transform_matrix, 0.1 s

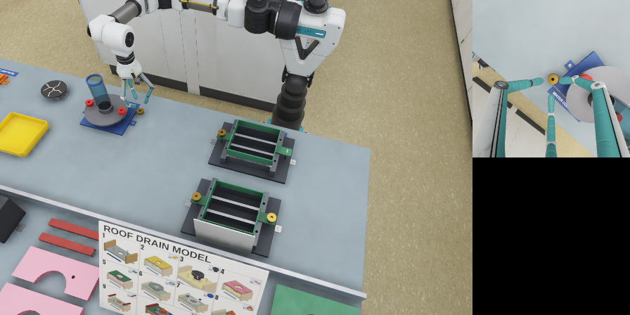R 405 -582 916, 0 0 -100, 30 -95 0, 40, tips 0 -26 199, 23 13 199, -23 13 199. Base. Camera 1179 -15 1861, -55 -11 -83, -27 96 5
matrix: 0.955 0.298 -0.005 0.405 0.298 -0.955 -0.001 -0.582 -0.005 -0.001 -1.000 0.916; gripper: 0.040; thumb: 0.000 -0.026 0.199; index: 0.023 0.013 0.199; middle: -0.023 0.013 0.199
base: 0.000 0.000 0.000

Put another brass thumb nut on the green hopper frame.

matrix: 0.953 0.303 0.005 0.405 0.303 -0.953 -0.001 -0.582 0.004 0.002 -1.000 0.911
